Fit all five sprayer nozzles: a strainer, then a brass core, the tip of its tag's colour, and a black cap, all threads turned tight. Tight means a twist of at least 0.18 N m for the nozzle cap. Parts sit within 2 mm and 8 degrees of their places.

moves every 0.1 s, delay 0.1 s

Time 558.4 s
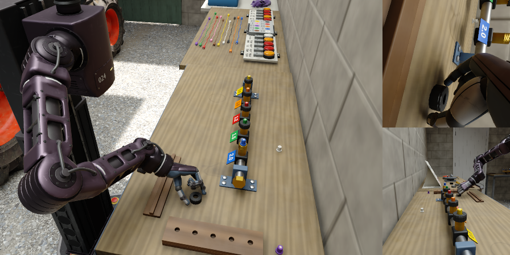C537 R503660384542572444580500560030t512510605i513569606m506536562r491534554l481534548e436600341

R500492502504501503500
R501490500508501506500
R501488499512502509500
R501487498515502511500
R502486498516503512500
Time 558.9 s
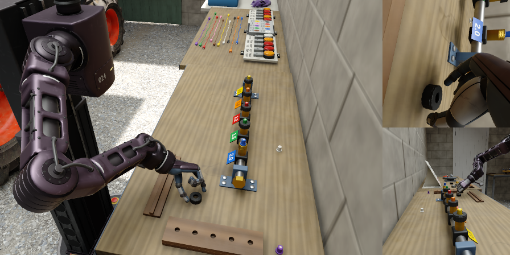C537 R503657384536580451581500559030t512510605i513569606m506536562r491534555l482533550e435596340

R502487498517502513500
R502488499517502513500
R502489498517503512500
R501490498517503512500
R501492498517503512500
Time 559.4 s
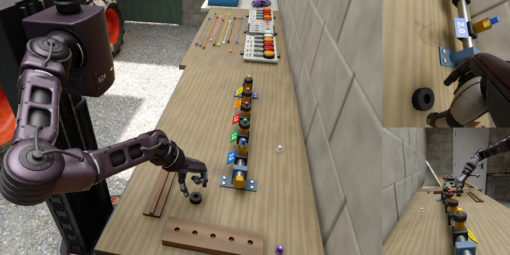C537 R504651384516596476583500556030t512510605i513569606m506536562r491534555l482533550e433587337

R501494499516503510500
R501497500513502508500e501492499
R501498500508501505500
hold
hold
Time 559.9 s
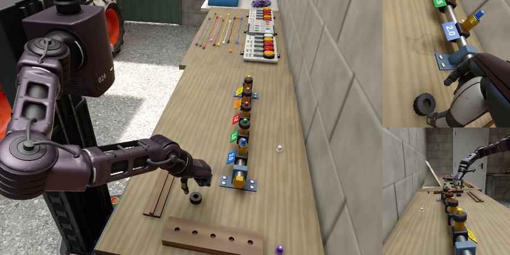C537 R504649383501600499585500552030t512510605i513569606m506536562r491534555l482533550e433582336

hold
hold
Rt500498500i501503500m499500503
Rt500492501i503510501m499504519
Rt500485500i504514500m499524537
Rt500482499i505516498m499544538
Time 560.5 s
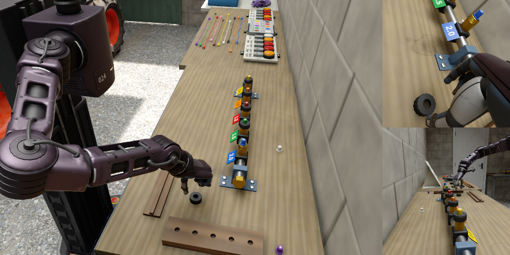C537 R504649383500600500585500552038t512505605i514576606m505537573r491534555l482533550e433582336

Ri505511498m500545524
Rm502533507
Rm501516500
hold
Rt500499500
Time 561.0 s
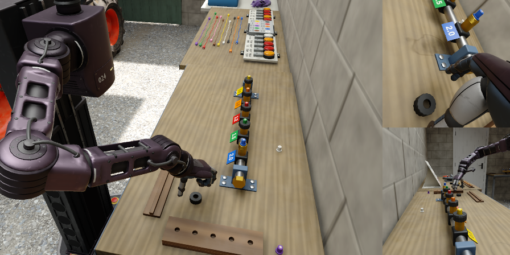C537 R504649383500600500585500552081t512490603i520589604m505588605r491534555l482533550e433582336

R499501501t500507501i500496501m500495500
R499507501t500516501i500488501m500488500
R499516501t500513501i500487501m500488500
R499521501i500489500m500488500
R499522501i500490500m500488500
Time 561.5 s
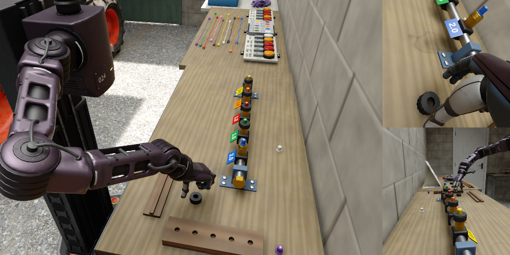C537 R504653383500600500585500552062t512503607i520577606m505578605r491534555l482533550e433583336

R500517501t500502498i500490500m500493500
R500512501t500508499i500496500m500495500
R500507501t501500500m500499500
R500504501t501505500i500498500m500495500r500500499
Rt500503500i500498500m500498500r501500500
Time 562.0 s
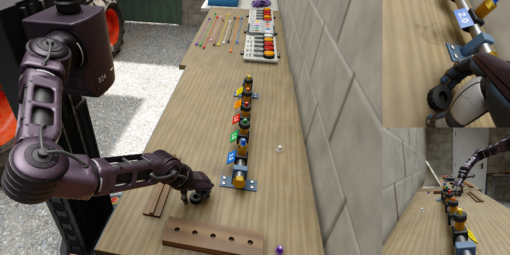C537 R504660383500600500585500553048t513508605i520569606m505568605r491534555l482533550e435586337

Rr501500500
Rt500503500i500496500m501497500r500500501
Rt500505500i500495500m501495500
Ri500494500m500495500
Rt500505500i500494500m500495500
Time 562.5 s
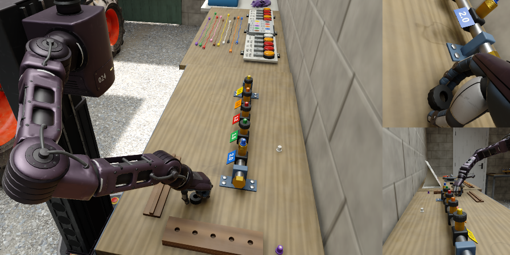C537 R504660383500600500585500553037t513513605i520563606m506562605r492534556l482533550e435587337

Rt500504500i500494500m500495500
Rt500504500i500494500m500495500
Rt500499500i500499500m500495500
Rt500505499i500497499m500499499r500500499
Rt501510498i499496498m500498498r500500498l500500499
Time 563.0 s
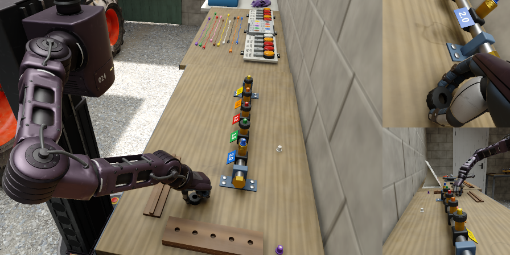C537 R504660383500600500585500552030t513515605i520558606m505557606r492534556l482533550e435587337

Rt501511498m500499499r500500497l500500498
Ri499495499m500497499l501500498
Rm500496499r500500497l501500498
Rl501500498
Rr500500498l500500498
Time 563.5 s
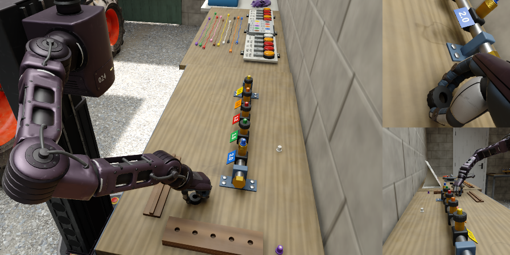C537 R504660383500600500585500552029t513517604i520558605m506558605r492534553l483533548e435587337

Rt500509499r500500498l500500498
hold
R501495502r500500498l500501498
R503486504500498500500
R509475509500496500500
R517466516500495500500
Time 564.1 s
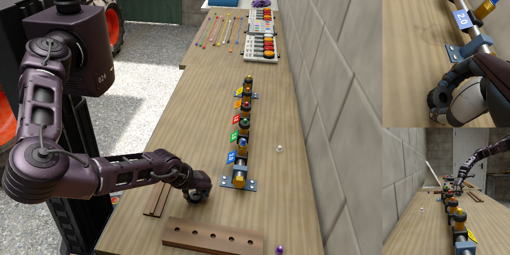C537 R504658384500600500585500553029t512517605i520557605m506558605r492533549l482534544e435586337

R524461522500494500500t501509498r500501499l500501499e523485505
R528459525500494500500
R530459526500494500500
R530460527500494500500
R531461528500494500500r499501499
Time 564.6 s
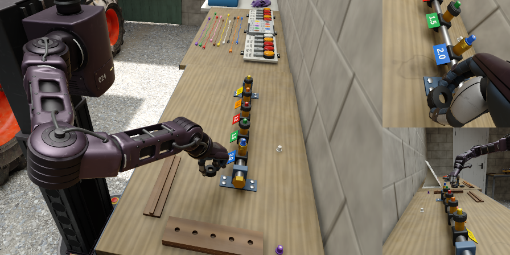C537 R516639393500600500579500561028t512517604i520557606m506558605r492534548l482535543e446579340

R533462529500494500500
R534466530500494500500
R533472529500494499500
R528481526500494499500e530490524
R522493521500495500500e522494520
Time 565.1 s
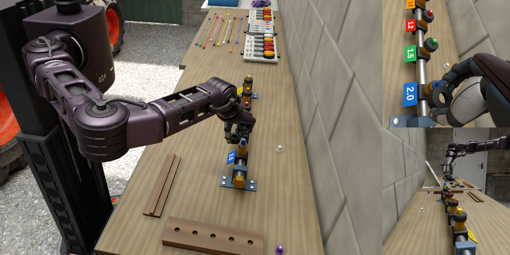C537 R532622407500600500572500569028t512517604i520557606m506558605r491535547l482535543e464574350

R514501514500497500500t502511499i499494499m499495499r500501500e514502514
R506503507t502510499m499496499e507504507
Rt501509499
Rm500497499
hold
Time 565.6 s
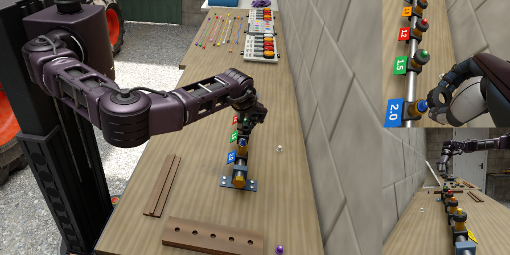C537 R539621413500600500569500573028t513517605i520558606m505557605r491536547l482535543e471573356

hold
R500506502
R500514503
R499519503
R499519502
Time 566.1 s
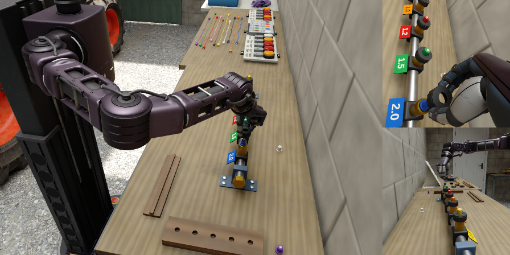C537 R539624413500600500569500573028t513517605i520558606m505558605r491536547l482535543e471574356

R499518501
R499517501
R499514501
R499511501
R500507501
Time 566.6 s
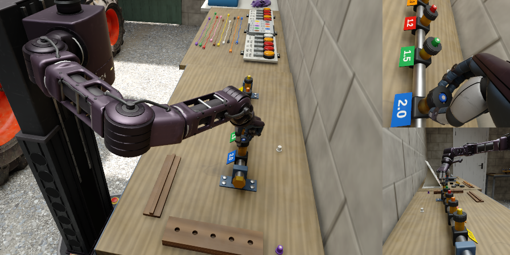C537 R539633413500600500569500573028t513517605i520558606m505558605r491536547l482535543e471579357

R500504501t499509498
hold
hold
R499500501499517500500
R499501501499534500500
R499501501500545500500
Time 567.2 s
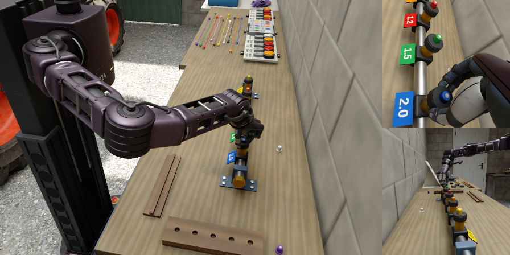C537 R539634413500600500574500568028t512517604i520557606m505558605r491536547l482535543e471580357

R499500501500551500500t502511498i500494498m500495499
R500500501500555500500t503512498i500493498
R500501501500557500500m500494498e519503523
R499500502500557500500e527484533
R498501503499557500500e533460544
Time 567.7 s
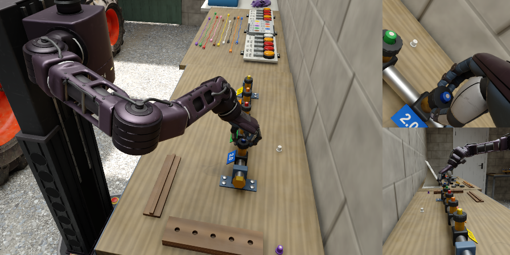C537 R540634413499600501599501489028t511517604i521557605m505558605r491536547l482535543e475581362

R498501503499556501500
R498500501499556501500e527442566
R498500501499557501500t505511498m500492498r500501499e520454571
R498500501499557500500e514471570
R498500502499545500500t502506499i499496499m500496499e508487554
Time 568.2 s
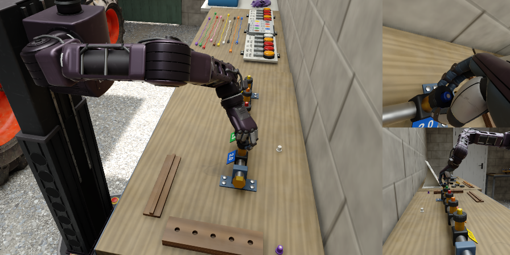C537 R540635413500600500548500412027t511518604i521557605m505559605r491536547l482535543e489558388

R499500503t498500500i499500500m500501500r500499500
R499500503500492501500t498498500i500502500m500503500
R499500502500466501500t499496500i500504500m500504500
R498501501501448501500t500495500i500507500m500505500r500500501l500500501e491491461
R498500501501442501500t501497500r500499503l501498502e487501445
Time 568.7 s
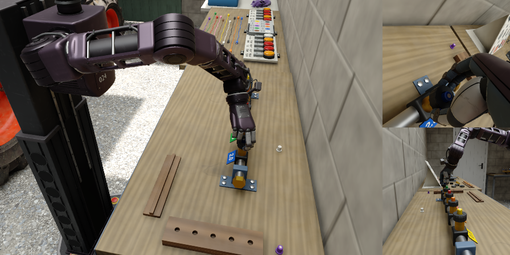C537 R540635413500600499530499405032t511516604i521560606m506562605r492535547l482535543e490553399

R498500500501441500500l500499504e484512439
R499500500500442500500t502500500i500501500r500499505l500499503e480518440
R499500501500442500500t501500500r500499504e477521444
R499500500501442500500r500499504l500500501
R499500500501447499500l500500501
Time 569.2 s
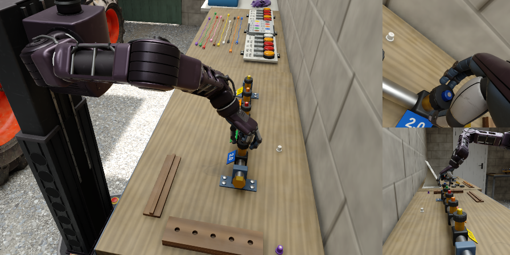C537 R539635413499600499596501473040t512513604i520566606m506566605r492534552l482533547e482557372

R499500500501457499500r500500502l500500501
R500500501500466500500l500500501
R500500501500469501500t500502500i499497500m500497500l501500502
R501499501500477500500t500505500i499494500m500495500e502486508
R501498500501488499500m500495500
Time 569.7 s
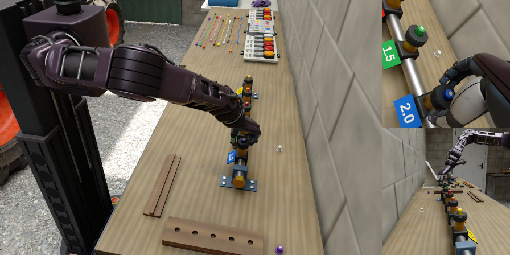C537 R539636413499600499589501545039t512514604i520565606m506565605r492534555l482533548e477555365

R499499501500495499500t500504500i500494500m500495500
Rt500499500i500494500m500495500e498506495
R499500501499506500500i500499500m500497500e498508494
R498501501500517501500t500505499i500498499m500498499e497512492
R498500500500526500500t501510498i500496498m499496498r500500498l500500499e497520490
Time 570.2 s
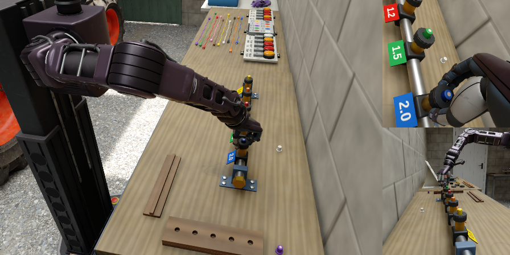C537 R539635413500600500585500553031t512516604i520559606m506559606r492534555l482533549e476555365

R499500500500529500500t501513498i499494499m499494498l500500498
R500499500500536500500t502510498i499494499r500500497
R500499501499547500500t501510498i499493499m500493498l501500498
R500500501499557499500t500508498m500494498r500500498l501500498e519506527
R499500501499561499500t500509498m500493498r500500498e524497540
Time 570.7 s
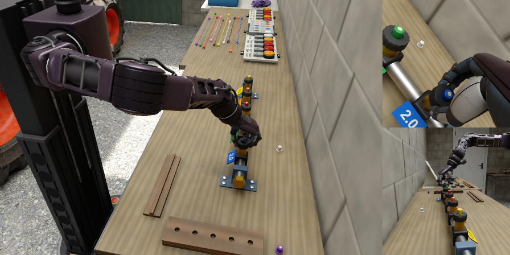C537 R539635413499600500600501499028t513519604i520559606m505560605r492534553l482533547e478563364

R499500501499561500500t500510498r500500498l500500498e525484552
R498500501499560500500m500494498r500500498l500500498e523478561
R498499500499561500500t501511498r500500498e519481564
R498499500499561500500e514490562
R499499501500547500500t500505499i499497499m500497499e508496547
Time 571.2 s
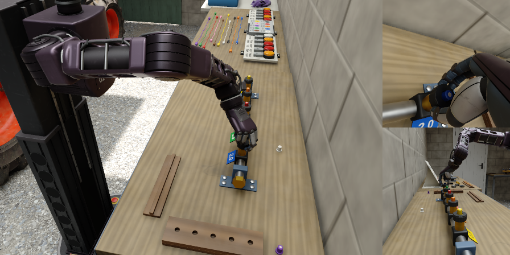C537 R539635413500600500550500413027t512519604i520558605m505559605r492533550l482533545e489557389

Rt499500500i499500500m499500500r500500501l500500501
R498499501500492500500t500498500i500502500m500502500
R498499500500465500500t500496500i500504500m500504500
R498500500500448500500t500495500i500504500m500504500e490486464
R498500501500443500500m500503500e488501449
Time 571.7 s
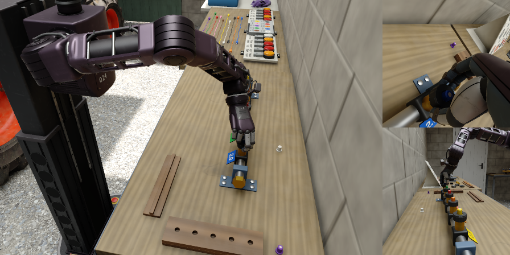C537 R539635413500600500530500405032t512516604i520560606m505562605r492533550l482533545e490553398

R499500502501442500500t500499500i500504500r500500501l500500501e484515438
R500499501501441500500m500501500r500500502l500499502e479522436
R500499500501441500500i500502500
R499499500500441500500r500500502l501499502e476512455
R499499501500447499500r500500502l500500501
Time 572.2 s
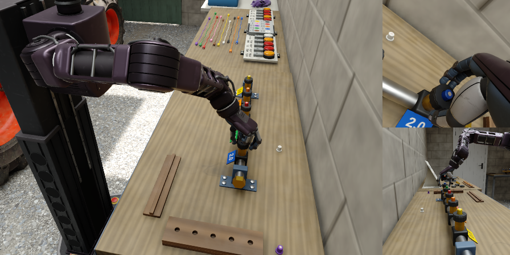C537 R539636413499600500596501474039t512514604i520565606m505565605r492533552l482533547e482557372

R500500501501457499500l500500501
R500500501501465500500l500500501
R500499501500469500500t501503500i500496500m500496500r500501502l500500502
R500498501500478500500t501505500i500494500m500495500
R501498501500488499500m500495500
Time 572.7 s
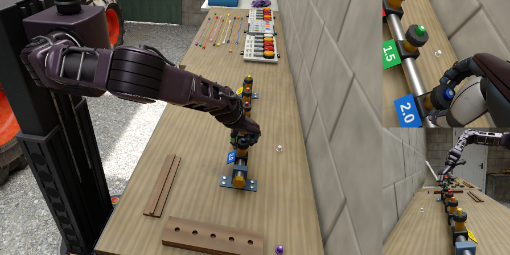C537 R539636413499600500589501545038t512514604i520565606m505565605r492533554l482532549e476556365

Rt500504500i500494500m500495500
R499500501500498500500t500499500i500494500m500495500e498506495
R499500501500507501500i500498500m500499500e498509494
R498501501500519501500t500505499i499498499m500498499r500500499e497513492
R498500500500527500500t501511498i499496498m500497498r500500498l500501498e497519491
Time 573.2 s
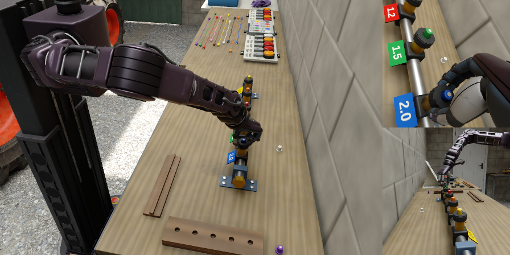C537 R539635413500600500585500553030t513516604i521558606m505559606r492534556l482532550e476556364

R499499500500530499500t501513498i499493498m500494498l501500498
R500499500499539499500t501510498r499500497
R500500501499550500500m500493498l501500498
R500499501500558500500r500500498e520503529
R499500501500561500500r500500498l500500498e525493543
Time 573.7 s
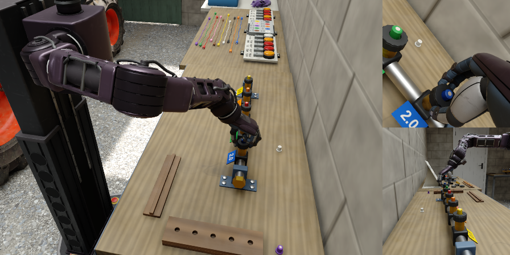C537 R539636413499600500600501495028t513519604i521559605m505559605r492534553l483533548e478564365

R499500501499561500500t501510498r500500498l500500498e525480554
R498500501498561500500e523478563
R498499500498561500500r500500498l500501498e518481565
R498499500499560500500i498494499m500495499l500500499e513489562
R499499501500542500500t500504499i499497499m500498499e507495544
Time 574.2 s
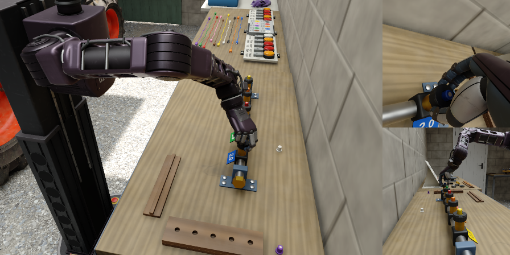C537 R539636413500600500546500411028t513518604i521558605m505559605r492534550l482533545e489557390

R499499501500518499500t499500500i500501500m500501500r500500501l500500501
Rt500497500i501502500m500502500l500500501
Rt500495500i500504500m500504500
R499499501
Rt500498500i500504500m500504500r500500501l500500501
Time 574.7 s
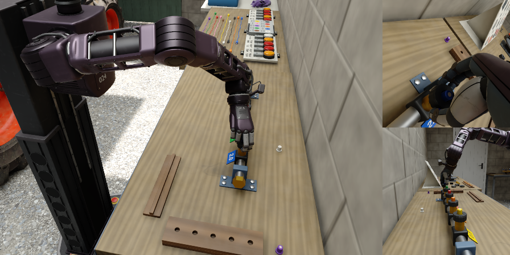C537 R539635413500600500511500401033t513516604i521561605m506561605r492534550l482533545e491555401

Ri500503500r500500503
R499500501500493500500i499502500r500500503l500500501
R499500501500475500500r500501503l500500501
R499499500500458501500r500500502l500500501e492487471
R498499500500448501500r500500502l500500501e490496456
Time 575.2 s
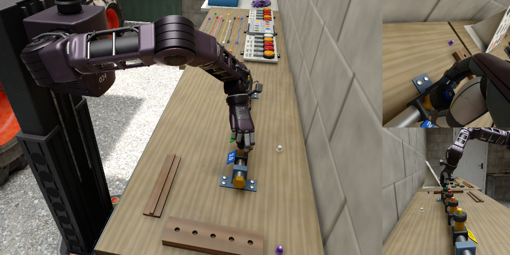C537 R539636413500600500524500403039t513513604i520565605m506565605r492534553l482533546e491554400

R499499500500447500500l501500501e487505448
R499500501501446500500l501500501e484513445
R500499502501447500500l500500501e480518445
R499500501501447500500l500500501e478518450
R499500500501447499500l500500501
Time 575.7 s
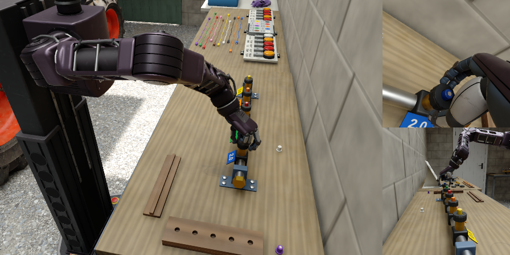C537 R539635413499600500591501460039t513513604i520565605m506565605r492534555l482533548e483556376

R499500500501447500500l500500501e481509469
R499499501500450500500l500500501
R500499501501457500500
R501499501501466499500e498497498
R502499501500471499500e496517491
